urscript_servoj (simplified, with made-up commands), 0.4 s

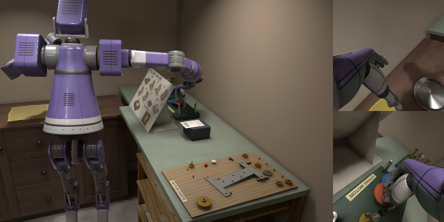R joints 89 94 -108 67 154 -52 -89, 317 -585 87, 3 7 -100, 86 50 6, 15, tips 14 30 125, 24 60 126, 6 60 125, -10 43 57. L joints 68 43 -41 116 44 -98 48, 496 175 245, 0 0 -100, -100 0 0, 96, tips 15 12 123, 21 -106 124, 4 -106 125, -13 -107 122. Torso joints 514. Base. Camera -1345 -321 725, 91 -10 -39, -9 -99 4
right: servoj([1.5449, 1.6478, -1.8873, 1.1661, 2.6849, -0.9149, -1.5577])
right: rq_move(215)
right: set_thumb([0.014, 0.030, 0.125])
right: set_index([0.024, 0.060, 0.126])
right: set_middle([0.006, 0.060, 0.125])
right: set_ring([-0.010, 0.043, 0.057])
left: servoj([1.1944, 0.7431, -0.7127, 2.0326, 0.7723, -1.7178, 0.8338])
left: rq_move(0)
left: set_thumb([0.015, 0.012, 0.123])
left: set_index([0.021, -0.106, 0.124])
left: set_middle([0.004, -0.106, 0.125])
left: set_ring([-0.013, -0.107, 0.122])
set_torso([0.514])
set_base([0.000, 0.000, 0.0000])

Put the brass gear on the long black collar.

right: servoj([1.5501, 1.6634, -1.8692, 1.1809, 2.6580, -0.9235, -1.5358])
right: rq_move(187)
right: set_thumb([0.015, 0.025, 0.125])
right: set_index([0.024, 0.069, 0.125])
right: set_middle([0.006, 0.069, 0.125])
right: set_ring([-0.010, 0.041, 0.065])
left: servoj([1.1941, 0.7436, -0.7123, 2.0334, 0.7726, -1.7179, 0.8340])
set_base([0.000, 0.000, -0.0003])
